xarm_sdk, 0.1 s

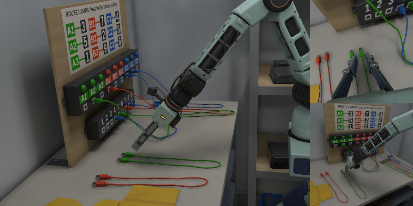R 582 211 58, 67 3 -75, 4 -100 0, 27. Base. Camera 145 1249 570, 32 -89 -32, -95 -31 -7
arm.set_servo_cartesian([582.1, 211.4, 58.2, 179.8, -41.8, 2.7])
arm.set_gripper_position(167)
base.move(0.0, 0.0, 0.0)

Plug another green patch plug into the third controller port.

arm.set_servo_cartesian([596.6, 211.1, 43.5, 179.8, -42.0, 2.7])
base.move(0.1, 0.0, 0.0)
